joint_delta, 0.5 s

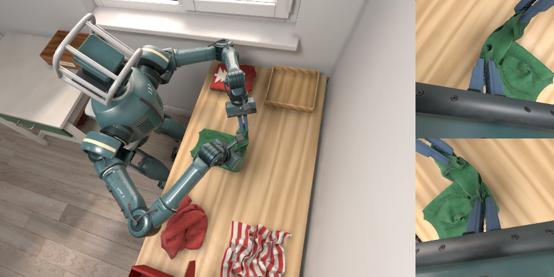R joints 91 36 -75 100 -87 75 1, 503 -47 179, 23 45 -86, 89 -45 0, 6. L joints 80 35 -60 103 -97 84 -3, 502 65 179, 27 -43 -86, -91 -41 -8, 6. Torso joints 276. Base. Camera 634 -365 1045, -27 36 -89, 93 34 -14

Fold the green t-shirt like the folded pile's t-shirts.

R499497500486500500493501 L502490498478501499481502 B495497505
